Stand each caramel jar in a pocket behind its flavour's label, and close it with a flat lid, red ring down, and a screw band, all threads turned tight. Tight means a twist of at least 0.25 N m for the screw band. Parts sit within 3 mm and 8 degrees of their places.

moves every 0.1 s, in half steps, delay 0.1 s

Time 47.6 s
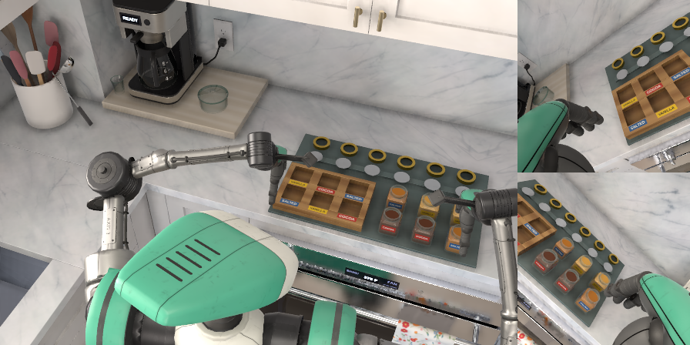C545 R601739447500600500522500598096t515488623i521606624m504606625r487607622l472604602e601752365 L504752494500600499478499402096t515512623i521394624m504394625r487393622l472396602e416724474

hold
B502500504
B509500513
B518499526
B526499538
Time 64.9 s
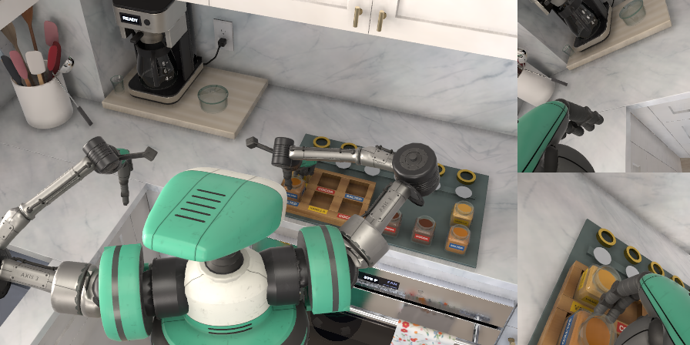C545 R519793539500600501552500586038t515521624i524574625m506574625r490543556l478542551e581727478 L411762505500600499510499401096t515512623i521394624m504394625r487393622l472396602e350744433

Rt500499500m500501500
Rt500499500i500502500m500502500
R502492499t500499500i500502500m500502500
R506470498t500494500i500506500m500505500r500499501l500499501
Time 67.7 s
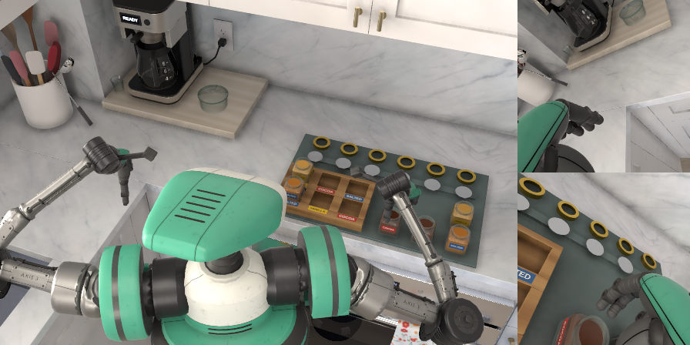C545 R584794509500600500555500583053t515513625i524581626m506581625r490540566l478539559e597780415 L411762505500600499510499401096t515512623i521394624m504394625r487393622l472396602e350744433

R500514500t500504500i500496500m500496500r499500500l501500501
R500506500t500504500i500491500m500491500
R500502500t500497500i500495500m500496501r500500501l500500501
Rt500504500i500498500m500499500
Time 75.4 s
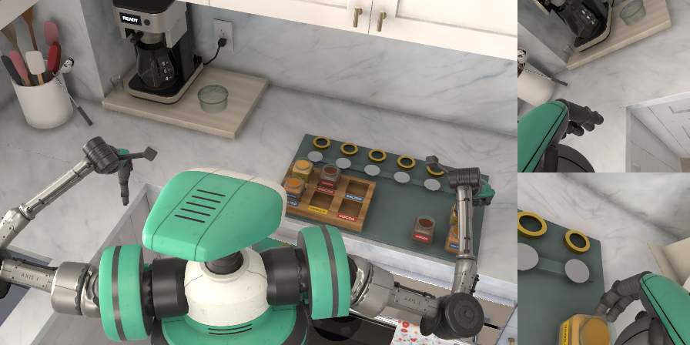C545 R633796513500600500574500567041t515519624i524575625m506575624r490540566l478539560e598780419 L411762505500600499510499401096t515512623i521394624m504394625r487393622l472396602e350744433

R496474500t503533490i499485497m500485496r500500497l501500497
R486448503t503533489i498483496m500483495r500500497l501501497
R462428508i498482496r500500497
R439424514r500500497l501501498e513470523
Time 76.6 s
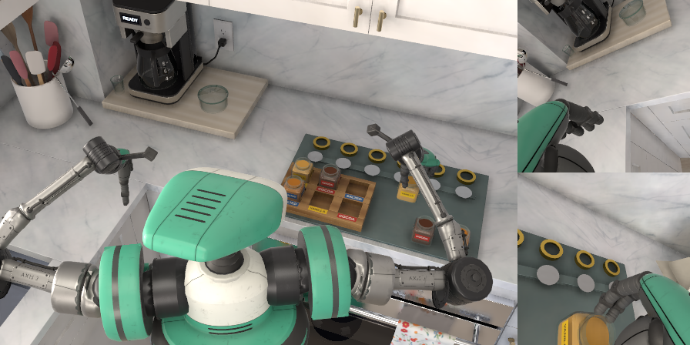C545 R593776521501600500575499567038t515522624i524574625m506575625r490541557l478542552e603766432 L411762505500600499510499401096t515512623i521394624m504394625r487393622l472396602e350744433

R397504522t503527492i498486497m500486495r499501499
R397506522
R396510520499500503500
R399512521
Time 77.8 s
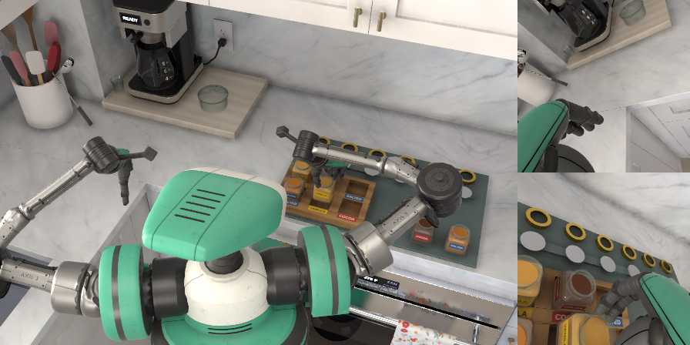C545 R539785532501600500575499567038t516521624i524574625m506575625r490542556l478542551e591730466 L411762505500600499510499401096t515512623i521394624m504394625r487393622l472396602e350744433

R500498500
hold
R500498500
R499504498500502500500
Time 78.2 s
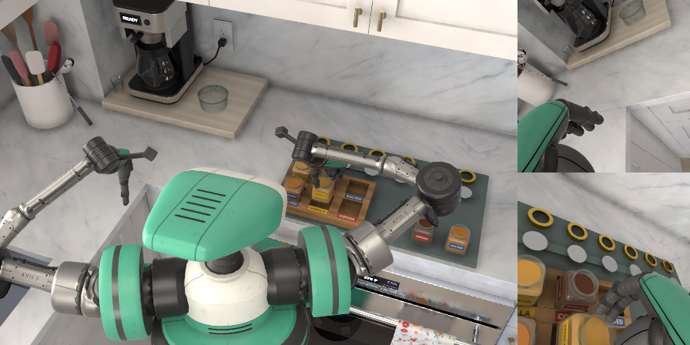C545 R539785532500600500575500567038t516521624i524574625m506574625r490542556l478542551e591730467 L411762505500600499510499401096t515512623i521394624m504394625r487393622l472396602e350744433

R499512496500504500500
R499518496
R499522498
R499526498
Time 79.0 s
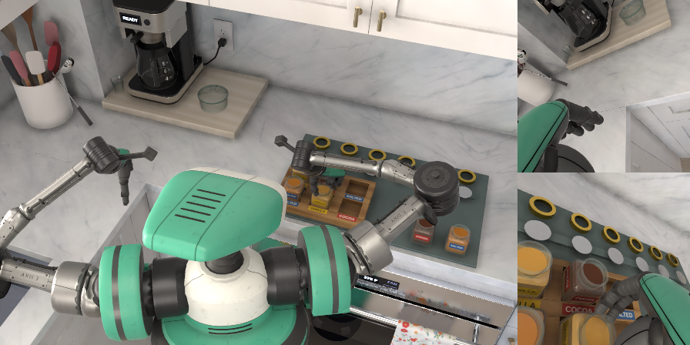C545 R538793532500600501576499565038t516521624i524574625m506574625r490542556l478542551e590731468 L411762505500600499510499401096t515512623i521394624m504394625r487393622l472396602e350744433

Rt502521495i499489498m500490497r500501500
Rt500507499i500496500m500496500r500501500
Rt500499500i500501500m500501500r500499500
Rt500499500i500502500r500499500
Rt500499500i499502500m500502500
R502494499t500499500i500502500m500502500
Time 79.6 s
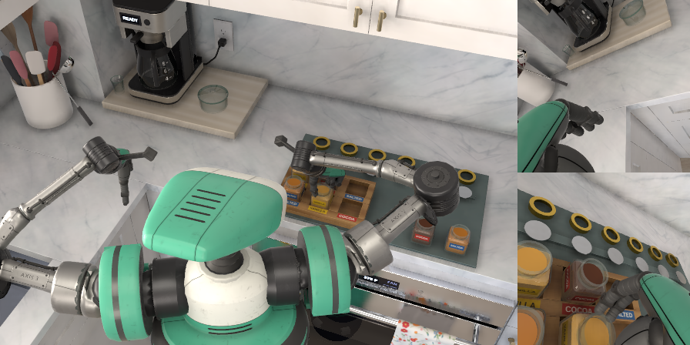C545 R538793531500600501576499565042t516518625i524576625m506576625r490542556l478542551e590731468 L411762505500600499510499401096t515512623i521394624m504394625r487393622l472396602e350744433

R504470499t500494500i500505500m500506500r500500501l500499501
R511446496t499491499i500506500m500507500r500498503
R538438483t499494500i500504500m500504500r500499506l501498505
R569448468t499498500r500499504l501499504
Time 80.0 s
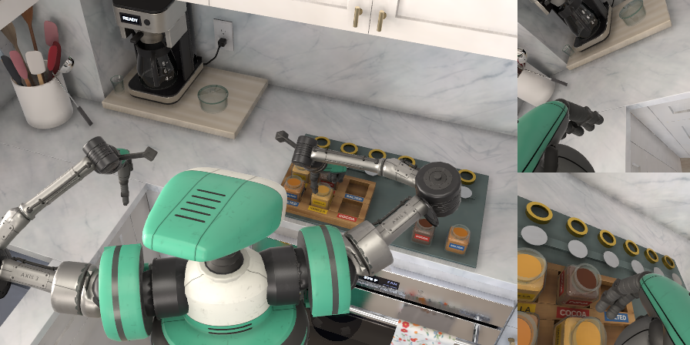C545 R540785531500600501576499565055t515512624i524581626m506582625r490540558l478541552e593731463 L411762505500600499510499401096t515512623i521394624m504394625r487393622l472396602e350744433

R592468455m500499500r500500503l501498504
R601488451t500501500r500500502l501500504
R601500451r500500502
R602504453499502498500r500500502e518614411
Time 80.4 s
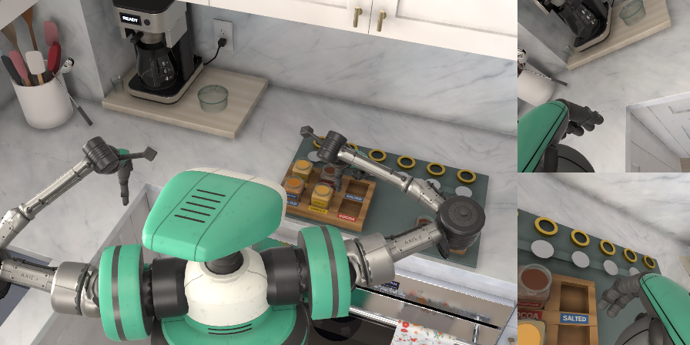C545 R557780523500600501576500565056t515511625i524582626m506582625r490540562l479539557e602744449 L411762505500600499510499400096t515512623i521394624m504394625r487393622l472396602e350744433

R602506453r500500502l500500501e502608413
R603510450r500500502l500500501e489600414
R603510450501502497500r500500502e479588420
R606512452
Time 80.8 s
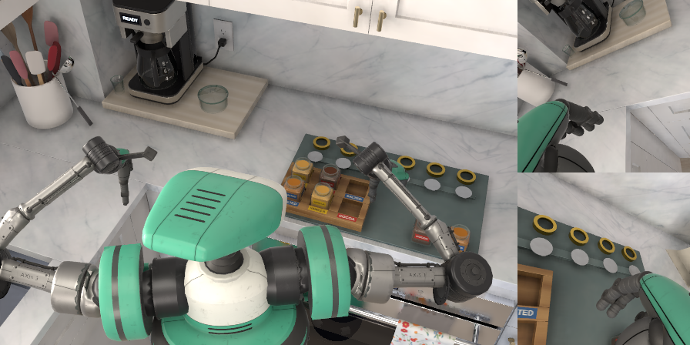C545 R578781514499600500576501565056t515511624i524582626m506582625r490540565l479539559e603767431 L411762505500600499510499401096t515512623i521394624m504394625r487393622l472396602e350744433

R606512452499502496500
R606512452
R603514450499502498500e470538445
R601516451e472530451
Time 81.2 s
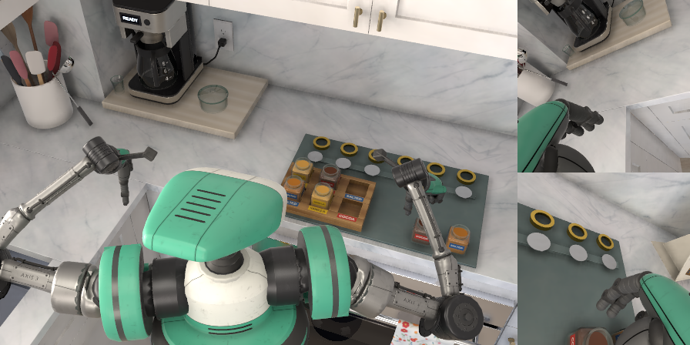C545 R600784504499600500576500564056t515511624i524582626m506582625r490540566l479539560e597781417 L411762505500600499510499401096t515512623i521394624m504394625r487393622l472396602e350744433

R592516455499502498500e476522462
R580516462e482516471
R560516472
R540514482
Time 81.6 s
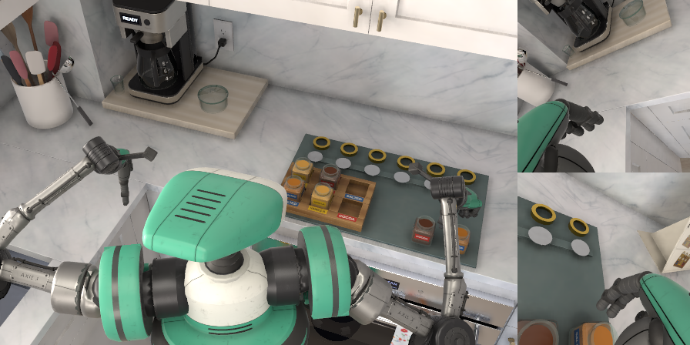C545 R620787495499600500577501564056t515511624i524582626m506582625r490540566l479539560e592786408 L411762505500600499510499401096t515512623i521394624m504394625r487393622l472396602e350744433

R522508489
hold
hold
hold
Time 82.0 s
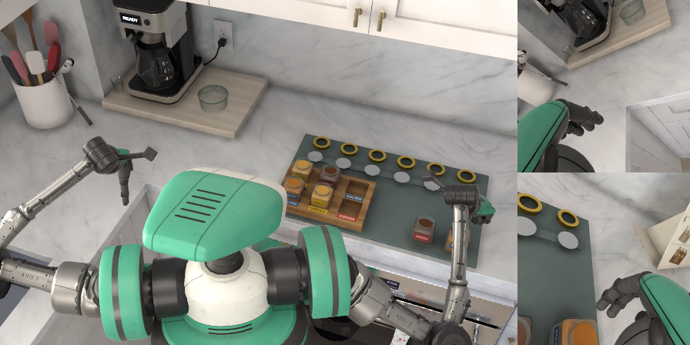C545 R625789492499600500577501564056t515511624i524582626m506582625r490540566l479539560e591788406 L411762505500600499510499401096t515512623i521394624m504394625r487393622l472396602e350744433

hold
R499518503
R500536504t500503500i500497500m500497500
R501538502t500504500i500498500m500498500
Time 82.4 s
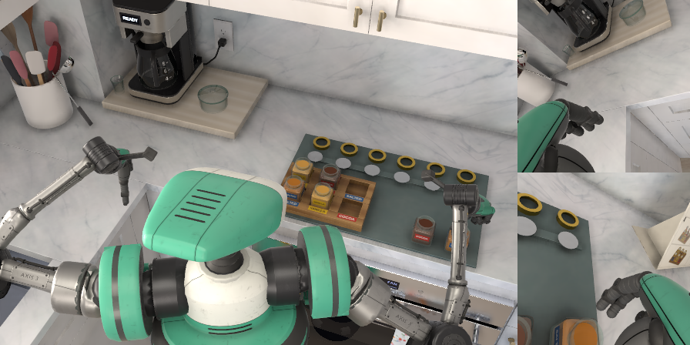C545 R625791492500600500577501564056t515511624i524582626m506582625r490540566l479539560e591788406 L411762505500600499510499401096t515512623i521394624m504394625r487393622l472396602e350744433

R500526500t501513499i499494500m500494499r500500498l500500498
R500514500502500499500t500504500i500496500m500496500r501500500l500499500
R500506500t500504500i500491500m500491500r500500501l500500501
R500502500t499498500i500495500m500501500r500500501
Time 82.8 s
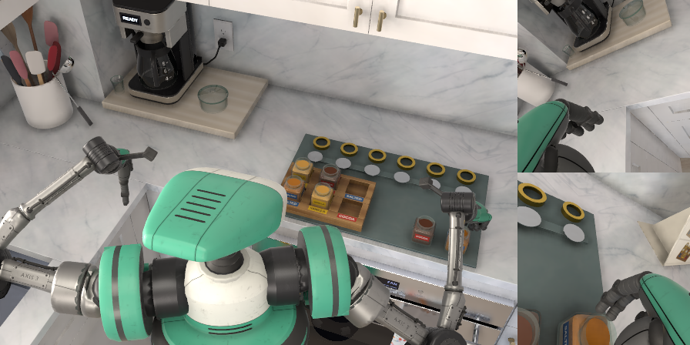C545 R625797493500600500577500564043t516519624i523577626m506577625r490540565l479539559e589790404 L411762505500600499510499401096t515512623i521394624m504394625r487393622l472396602e350744433

Ri500498500
Rt501513498i499495499m500495499r500500499l500500499
R500496500t502527493i499489497m500488497r500500497l501500497
R500474500t503534489i498483495m499483495
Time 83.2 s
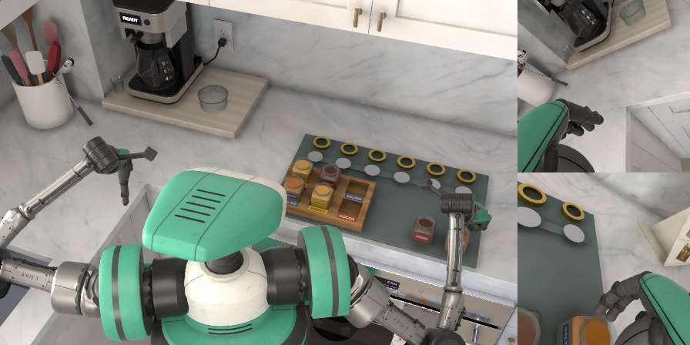C545 R625797493500600500577500564041t515518624i524573626m506576625r490540566l478539560e588790404 L411762505500600499510499401096t515512623i521394624m504394625r487393622l472396602e350744433

R501446502t503532490r500500497l501501497
R494418507t503532490i498482496m499483495r500500497l501500497
R482404514r500500497l500500498e539458543
R461414533r500500497l500500498e541450548
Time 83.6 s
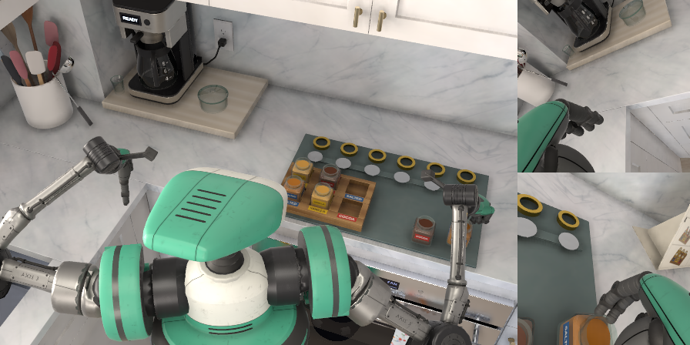C545 R625787493500600500577500564038t515520624i524573625m505574625r490540562l479540556e592787408 L411762505500600499510499401096t515512623i521394624m504394625r487393622l472396602e350744433

R443436551e538450552
R428464563t502530491i498484496m501486496r500501497l500501498e531454552
R422484568t502528492i498485496m501487496l500501498e526454550
R420498569t502527492i498486496l500501498e522452549
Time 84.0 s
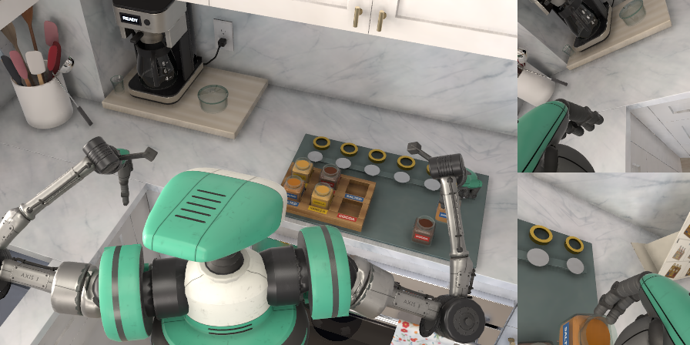C545 R614774502500600500577500564038t515520624i524572625m505573625r490540559l479540554e599778418 L411762505500600499510499401096t515512623i521394624m504394625r487393622l472396602e350744433

R420504569t502526493i498486497m500487496r499501498l500501498e519448553
R418508569501500502500i499487497e517442554
R420512569r500501499l500501499
R420516569t502525493r500502499
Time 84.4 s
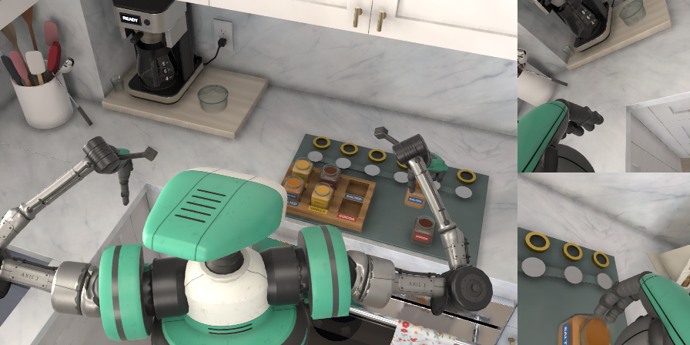C545 R597775517500600500577500563038t515520624i524572625m506574625r490541556l478541551e603767429 L411762505500600499510499401096t515512623i521394624m504394625r487393622l472396602e350744433

R422518568501500502500
R422520568
R425520566
R431522560
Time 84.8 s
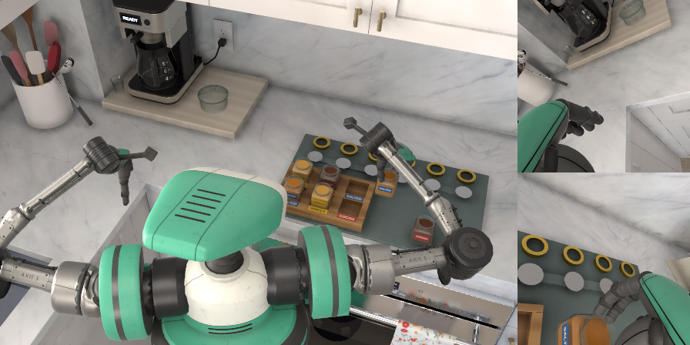C545 R580779531500600500578500563038t515520624i525572625m506574625r490543556l478542551e603752443 L411762505500600499510499401096t515512623i521394624m504394625r487393622l472396602e350744433

R440522550501500502500
R456522537e482472546
R473518524
R487510511
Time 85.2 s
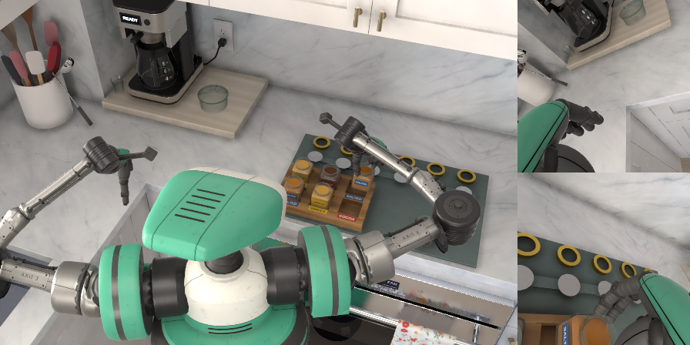C545 R567784541500600500578500563038t515520624i525572625m506574625r490543556l478542551e599740456 L411762505500600499510499401096t515512623i521394624m504394625r487393622l472396602e350744433

R495500504
hold
hold
hold
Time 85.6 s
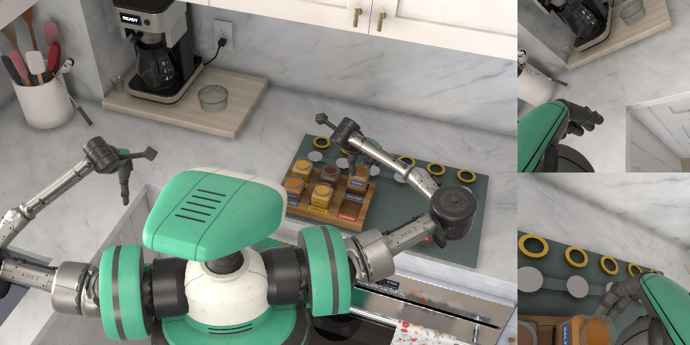C545 R565785543500600500578500563038t515520624i525572625m506574625r490543556l478542551e598740458 L411762505500600499510499401096t515512623i521394624m504394625r487393622l472396602e350744433

hold
R500496500
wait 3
R499504498499502496500
R499512496498504494500
R499520496499504496500
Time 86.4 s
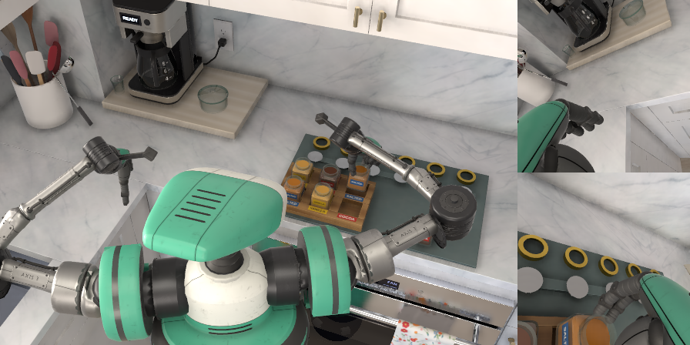C545 R565786543501600500578499563038t515520624i525572625m506574625r490543556l478542551e598740458 L411762505500600499510499401096t515512623i521394624m504394625r487393622l472396602e350744433

R499522498
R499526498
R499524498
R500514500
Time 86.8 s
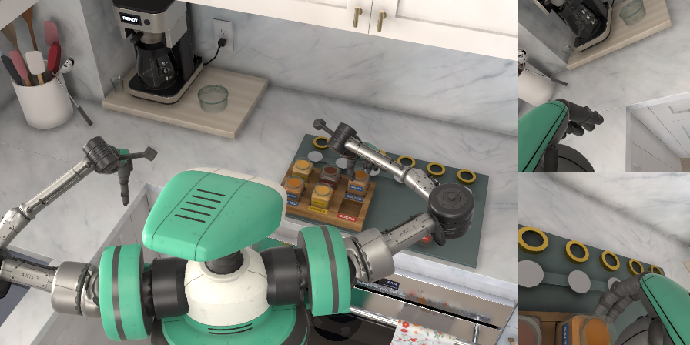C545 R565791543502600499579499561038t515520624i525572625m506574625r490543556l478542551e597740459 L411762505500600499510499401096t515512623i521394624m504394625r487393622l472396602e350744433

hold
hold
R499498498
Rt502519496i498490498m500490497
Rt501507499i499497499m500497499
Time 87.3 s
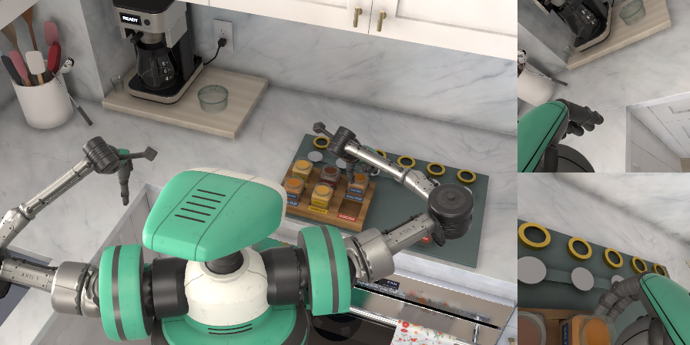C545 R565793543502600499579498561038t515520624i525572625m506574625r490543556l478542551e597740459 L411762505500600499510499401096t515512623i521394624m504394625r487393622l472396602e350744433

Rt500499500i500501500m500501500
Rt500499500i500501500m500501500
Rt500499500i500502500m500502500
Rt500498500i500502500m500502500
R502494499t500495500i500505500m500505500r500499501l500499501
R504470499t500493500i500507500m500506500r500499502
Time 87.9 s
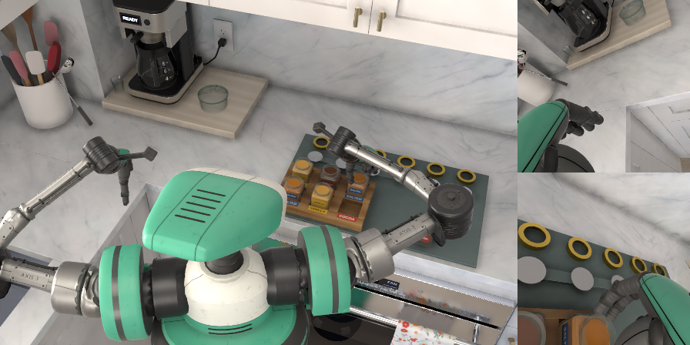C545 R565793543502600499579498561044t515517624i524575625m507577625r490543556l478542551e597740459 L411762505500600499510499401096t515512623i521394624m504394625r487393622l472396602e350744433

R508448493t500495500m500504500r500498506l501498505
R528444467500498500500t500498500i499503500r500499504l501499503
R550456441500496500500r500497504l501499506
R567476424500494500500r500498503l500499504
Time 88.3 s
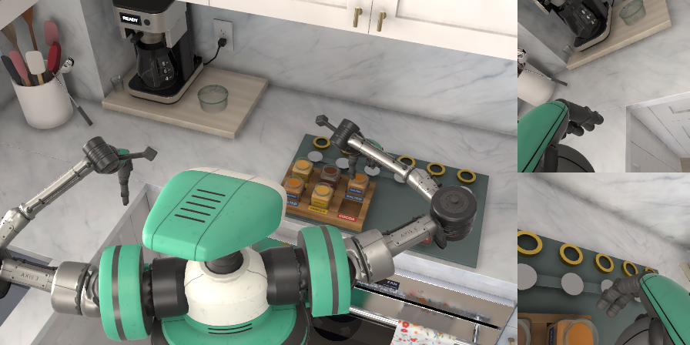C545 R568784540502600499579498562056t515511624i524582625m507582625r490541560l478540555e599741456 L411762506500600499510499401096t515512623i521394624m504394625r487393622l472396602e350744433

R571494418501494502500r500499503l500499504
R573508417501494502500r500500502e508604400
R573512417500492500500r500500502
R573516417497492499500r500501502
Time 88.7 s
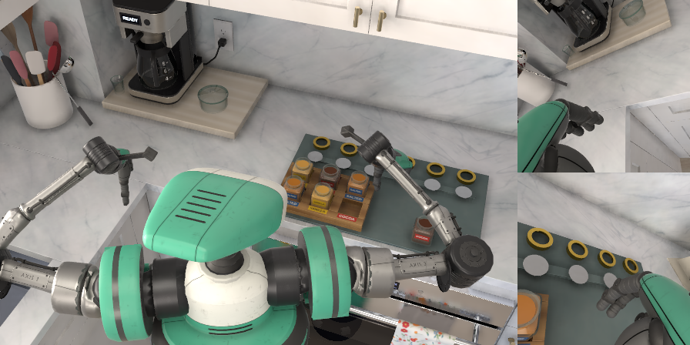C545 R582782524500600501576499565056t515511624i524582626m507582625r490539564l478539559e604760436 L411762505500600499510499400096t515512623i521394624m504394625r487393622l472396602e350744433

R570516421500494500500
R564518427500496500500
R557518437
R542518453
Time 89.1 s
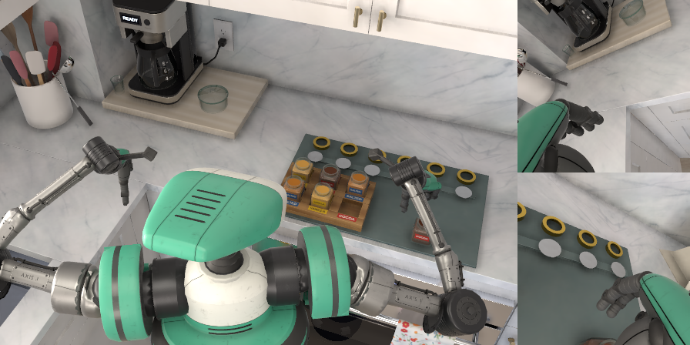C545 R597786508500600501573500569056t515511624i524582626m507582625r490540566l478539559e598779417 L411762505500600499510499401096t515512623i521394624m504394625r487393622l472396602e350744433

R528518467
R513512484
hold
R500498500
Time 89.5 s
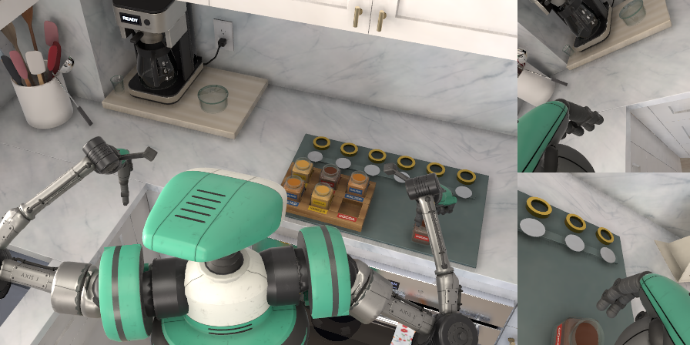C545 R604789500500600500572500569056t515511624i524582626m507582625r490540566l478539559e594785410 L411762505500600499510499401096t515512623i521394624m504394625r487393622l472396602e350744433

hold
R500502500500498500500
R503518501e496498489
R505534502t500503500i500497500m500497500
R503536503t500504500i500498500m500498500
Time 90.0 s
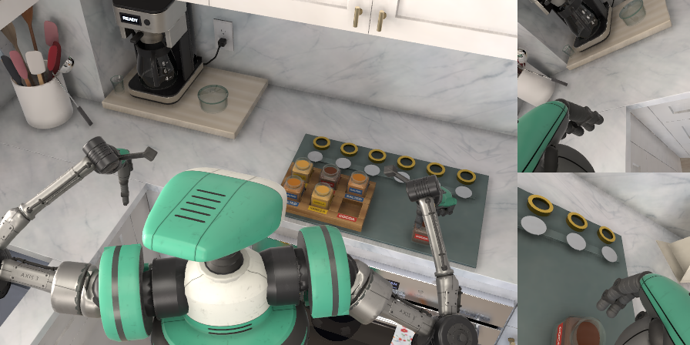C545 R604792501500600500572500570056t515511624i524582626m507582625r490540566l478539559e594784409 L411762505500600499510499400096t515512623i521394624m504394625r487393622l472396602e350744433

R501528502t501513499i500494500m500494499r500500498l501500498
R500514500t500504500i500496500m500496500r500500501l501500500
R500506500t500504500i500491500m500491500r500500501
Rt500497500i500495500m500501500l500500501
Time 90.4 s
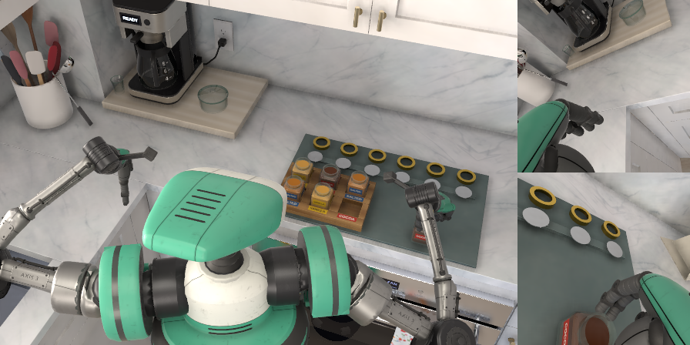C545 R605796501500600500572500569043t515519624i524577626m507577625r490540566l479539559e592785406 L411762505500600499510499401096t515512623i521394624m504394625r487393622l472396602e350744433

Rt500505499i500498499m500498499
Rt501520496i499494498m499494498r500500497l500501498
R497496499t503532491i499488497m499486496l500500497
R487476505t503533490i498485497m499485496r500500497l501500497
